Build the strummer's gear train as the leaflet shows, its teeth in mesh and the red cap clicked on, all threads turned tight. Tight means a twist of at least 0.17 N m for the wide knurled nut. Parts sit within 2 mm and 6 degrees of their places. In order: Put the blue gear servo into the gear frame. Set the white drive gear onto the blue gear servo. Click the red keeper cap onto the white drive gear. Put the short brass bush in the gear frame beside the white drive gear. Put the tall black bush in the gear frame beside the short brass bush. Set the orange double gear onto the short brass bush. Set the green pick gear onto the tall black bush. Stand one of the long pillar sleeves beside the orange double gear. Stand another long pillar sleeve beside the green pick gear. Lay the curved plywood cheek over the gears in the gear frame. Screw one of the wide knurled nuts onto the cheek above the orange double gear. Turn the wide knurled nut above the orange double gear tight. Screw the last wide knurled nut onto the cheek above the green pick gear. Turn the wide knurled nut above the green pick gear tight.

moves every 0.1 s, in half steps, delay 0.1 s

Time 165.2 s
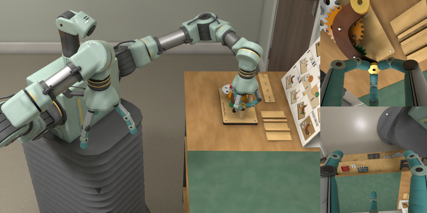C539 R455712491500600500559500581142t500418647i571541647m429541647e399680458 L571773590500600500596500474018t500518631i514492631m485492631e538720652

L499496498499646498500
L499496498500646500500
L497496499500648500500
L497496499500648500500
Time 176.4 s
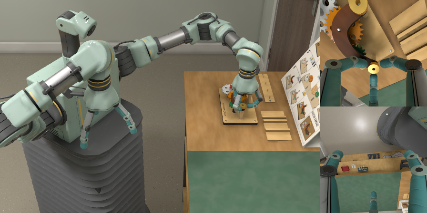C539 R455712491500600500559500581142t500418647i571541647m429541647e399680458 L571773590500600500599500512031t500524633i521488633m480488632e539722652

L497498499500354500500
L497496499500354500500
L497496499500354500500
L498498501500352500500
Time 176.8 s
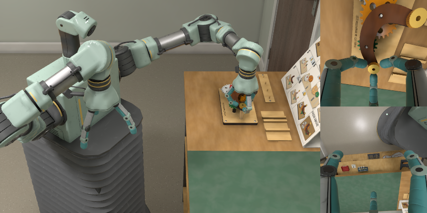C539 R455712491500600500559500581142t500418647i571541647m429541647e399680458 L571773590500600500562500579031t500524633i521488633m480488632e539723652

L498496501500352500500
L497498499500352500500t500495500i496502500m503502500
L497496499500354500500m504502500
L497498499500360500500t500495500i496503500m504502500
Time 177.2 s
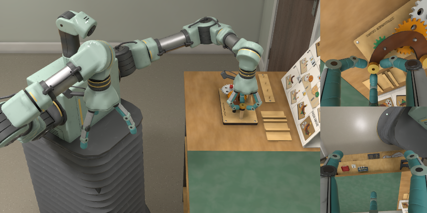C539 R455712491500600500559500581142t500418647i571541647m429541647e399680458 L572773590500600500486500599027t500521633i519489633m481489632e540726652

L497496499500398500500t500496500i496503500m504502500
L497496499500440500500t500502500i499500500m504502500
Lt500501499i498500499m501501499
Lt500495496i492504494m506505495
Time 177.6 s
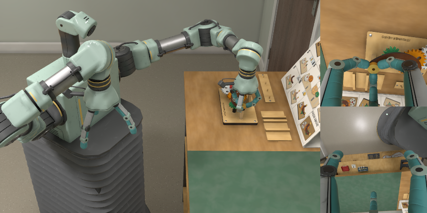C539 R455712491500600500559500581142t500418647i571541647m429541647e399680458 L572773590500600500437500578022t500520633i517491633m485490633e540728651

Lt500490494i487508491m512508491
Lt500492496i489506493m510507493
L496496501500524500500t500491495i488507492m511507492
L496496501500566500500
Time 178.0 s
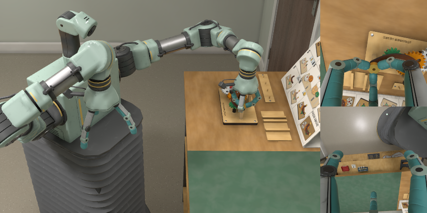C539 R455712491500600500559500581142t500418647i571541647m429541647e399680458 L572774590500600500436500577019t500518632i515491632m485491632e540728651

L497496502500608500500
L498496501499634498500t500491494i487509490m513508490
L498496501499644498500t500489493i486510488m515509488e497478499
L498496501499646498500t500488492i484511487m517510487
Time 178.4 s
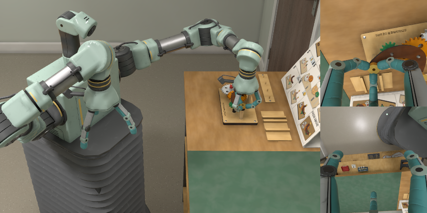C539 R455712491500600500559500581142t500418647i571541647m429541647e399680458 L571774590500600500485500599018t500517632i514490632m485491632e539726652

L498496501501646497500
L498496501501646497500
L498496501501646497500
L498496501500646500500
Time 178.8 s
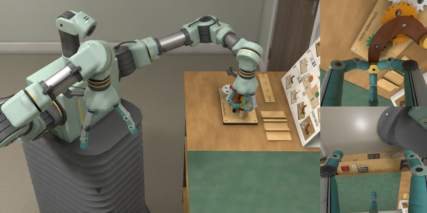C539 R455712491500600500559500581142t500418647i571541647m429541647e399680458 L571774590500600500560500580018t500517631i514491632m486491632e539723652

L497496499500646500500
L497496499500648500500
L497496499500648500500
L498494501500648500500
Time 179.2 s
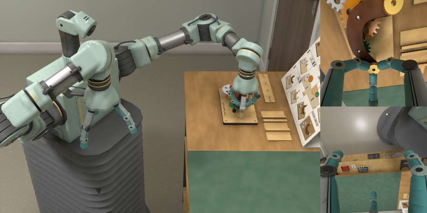C539 R455712491500600500559500581142t500418647i571541647m429541647e399680458 L571774590500600500599500513017t500517631i514491631m486491631e538721652

L498496501500646500500
L498496501500646500500e497478495
L497496499500646500500
L497494499500646500500
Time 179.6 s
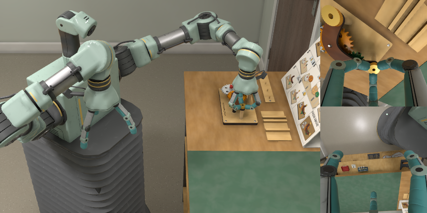C539 R455712491500600500559500581142t500418647i571541647m429541647e399680458 L571774590500600500579500438017t500517631i513491631m486491631e538718652

L497496499500648500500
L497496499500648500500
L497496499500648500500
L497496499500646500500i486511488
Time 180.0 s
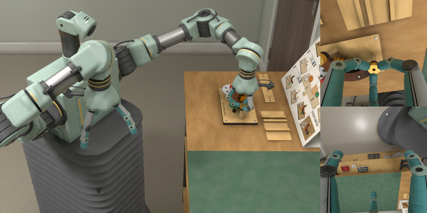C539 R455712491500600500559500581142t500418647i571541647m429541647e399680458 L572774590500600500511500401017t500517631i513491631m486491631e537716652

L497496499500646500500t500492495i490509492m512507491
L497496499500646500500i491509493m511506493
L497496499500648500500m511506492
L494496499500648500500
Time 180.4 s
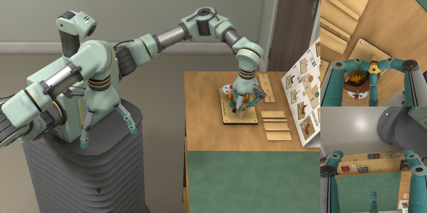C539 R455712491500600500559500581142t500418647i571541647m429541647e399680458 L572774590500600500437500422018t500518631i513491631m486492632e537714651

L494496499500648500500t500490494i489510491m513506490
L496496501500648500500t500489494i488512490m516506489
L496496501500624500500t500488492i488515488m518506487
L496496501500582500500
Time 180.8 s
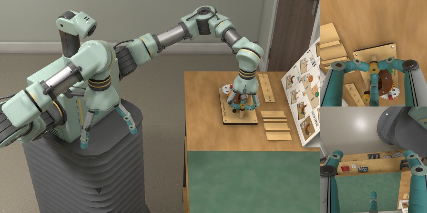C539 R455712491500600500559500581142t500418647i571541647m429541647e399680458 L572774590500600500400500490018t500518631i511488631m484494631e537713651

Li489517488m519504487
Li489518488m518502488
hold
L496494498i489519488m518500489
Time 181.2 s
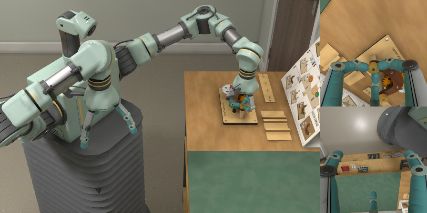C539 R455712491500600500559500581142t500418647i571541647m429541647e399680458 L572774590500600500401500516017t500517631i512487631m485496631e537713651

Lt500492495i489511491m513503492
Lt500497499i495503498m505500498
Lt500501500i498498500m499500500
Lt500502500i500497500m499499500
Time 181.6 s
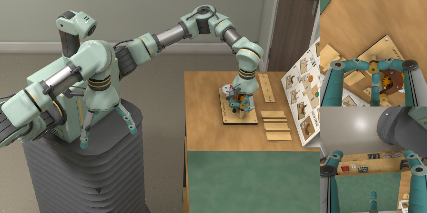C539 R455712491500600500559500581142t500418647i571541647m429541647e399680458 L571774590500600500401500516019t500517632i514488633m483496632e537713651

Lt500503499i501497499m499498499
Lt500504500i503498499m498498499
Lt500509501i509497500m493492500
Lt500507501i508499501m492491501
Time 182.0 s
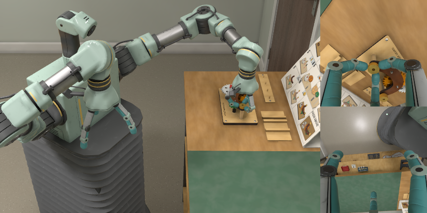C539 R455712491500600500559500581142t500418647i571541647m429541647e399680458 L571774590500600500401500516029t500523632i517485632m480493631e537713651

Li506500501m495493501
Lm499497501
Li502501500
hold
hold
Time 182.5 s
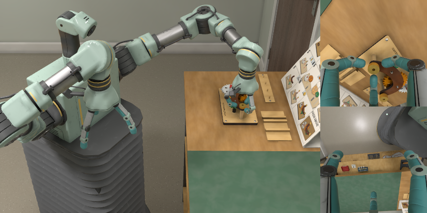C539 R455712491500600500559500581142t500418647i571541647m429541647e399680458 L571774590500600500401500516040t500528632i524486633m476486633e537713651

hold
L497494499
L497476499
L496452501
L489428498500494500500
L478414496500484500500
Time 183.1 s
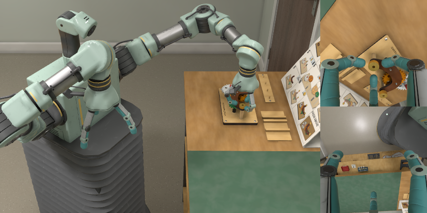C539 R455712491500600500559500581142t500418647i571541647m429541647e399680458 L571769590500600500401500516040t500528632i524486633m476486633e536710651

L466416492500466500500
L454426490500448500500e486462497
L446438488500434500500
L441444487500428500500
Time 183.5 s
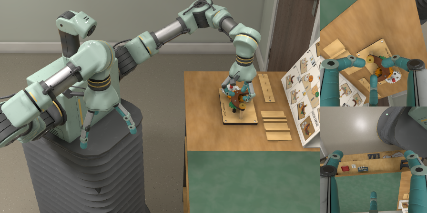C539 R455712491500600500559500581142t500418647i571541647m429541647e399680458 L566757588500600500400500493040t500528632i524486633m476486633e534704651

L439448485500426500500
L439452485500430500500
L451458487500440500500
L460468491500454500500
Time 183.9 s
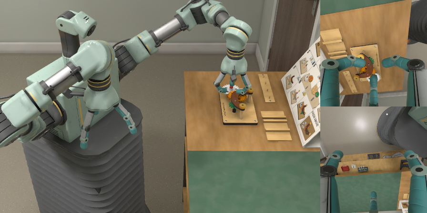C539 R455712491500600500559500581142t500418647i571541647m429541647e399680458 L557749586501600500410500456040t500528632i524486633m476486633e532701651

L475478495501472502500
L486488497
hold
hold
